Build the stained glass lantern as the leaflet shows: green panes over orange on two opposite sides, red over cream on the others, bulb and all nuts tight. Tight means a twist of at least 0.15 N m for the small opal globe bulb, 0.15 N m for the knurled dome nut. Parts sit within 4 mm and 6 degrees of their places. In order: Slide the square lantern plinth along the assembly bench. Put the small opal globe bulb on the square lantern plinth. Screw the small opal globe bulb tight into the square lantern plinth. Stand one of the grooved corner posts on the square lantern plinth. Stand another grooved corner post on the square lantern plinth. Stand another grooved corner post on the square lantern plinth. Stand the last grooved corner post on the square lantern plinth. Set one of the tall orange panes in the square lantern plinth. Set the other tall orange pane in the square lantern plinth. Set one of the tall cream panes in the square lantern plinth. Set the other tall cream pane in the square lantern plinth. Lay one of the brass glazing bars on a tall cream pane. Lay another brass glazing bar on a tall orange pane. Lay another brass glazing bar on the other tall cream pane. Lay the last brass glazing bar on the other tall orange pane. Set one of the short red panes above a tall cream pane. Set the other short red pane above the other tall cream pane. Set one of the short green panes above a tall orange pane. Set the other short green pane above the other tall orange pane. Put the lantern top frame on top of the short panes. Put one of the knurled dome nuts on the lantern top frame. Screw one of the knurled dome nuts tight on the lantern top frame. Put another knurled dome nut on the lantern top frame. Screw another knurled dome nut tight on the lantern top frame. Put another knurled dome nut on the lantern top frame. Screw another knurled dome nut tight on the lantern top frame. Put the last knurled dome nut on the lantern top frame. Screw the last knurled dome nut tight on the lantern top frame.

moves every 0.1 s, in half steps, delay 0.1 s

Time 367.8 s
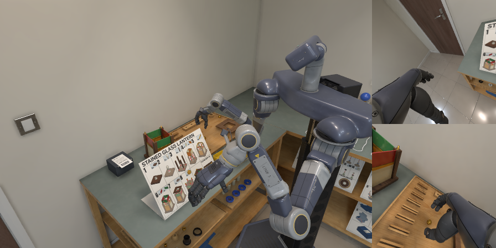C529 R516697593498600501436498577052t515513625i524580625m507580625r490540566l479539559e597697562 L511650396500600500597500526096t515512623i521394624m504394625r487393622l472396602e573661377

R604528569501496497500e495526430
R604530569501494497500e491516452
R604530569e489508474
R605530571500496500500e487504492
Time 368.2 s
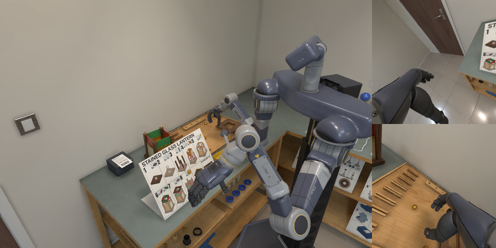C529 R541704611499600501433499574052t515513625i524580625m507580625r490540566l479539559e597703546 L511650396500600500597500526096t515512623i521394624m504394625r487393622l472396602e573661377

R604530569500496500500e481498508
R603532568501496497500e478494520
R600534567501496497500e477490530
R590534559500496500500e478488535
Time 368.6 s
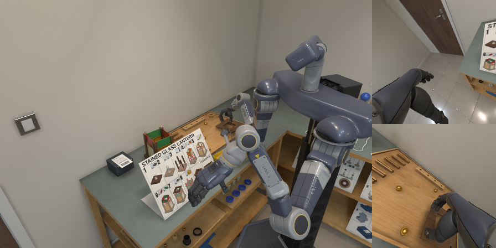C529 R564712627500600500431500572052t515513625i524580625m507580625r490540566l479539559e593703547 L511650396500600500597500526096t515512623i521394624m504394625r487393622l472396602e573661377

R576532550500496500500e480488534
R554530533e483490524
R533524519e486494512
R516514509502500499500e491498504
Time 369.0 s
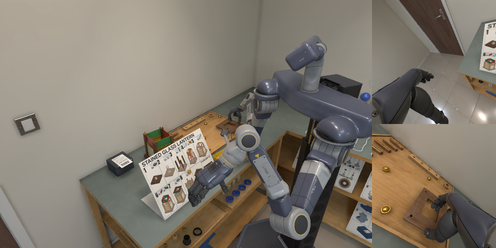C529 R579719638499600499429500570052t515513625i524580625m507580625r490540566l479539559e589700555 L511650396500600500597500526096t515512623i521394624m504394625r487393622l472396602e573661377

hold
hold
hold
hold
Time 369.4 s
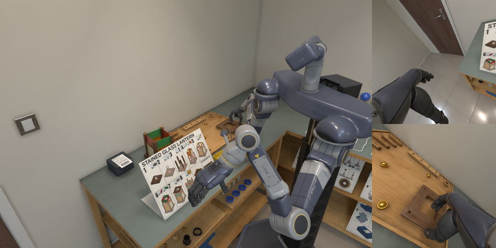C529 R581721639500600500429500570052t515513625i524580625m507580625r490540566l479539559e587700555 L511650396500600500597500526096t515512623i521394624m504394625r487393622l472396602e573661377

hold
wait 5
R503514501
R503530501e486502490
R502540499e479502488
